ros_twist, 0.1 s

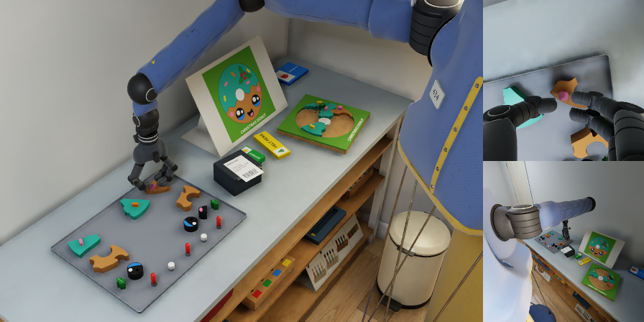R 803 -491 39, 0 1 -100, -92 -39 0, 20, tips 0 -22 159, 15 21 160, -15 21 160. Camera 851 949 1276, -18 -76 -63, -98 22 1

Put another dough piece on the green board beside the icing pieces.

twist: {linear: {x: 0.005, y: 0.004, z: -0.029}, angular: {x: 0.01, y: 0.00, z: 0.03}}
gripper: {position: 0.020}
thumb: {thumb_x: 0.000, thumb_y: 0.000, thumb_z: 0.000}
index: {index_x: 0.000, index_y: 0.000, index_z: 0.000}
middle: {middle_x: 0.000, middle_y: 0.000, middle_z: 0.000}
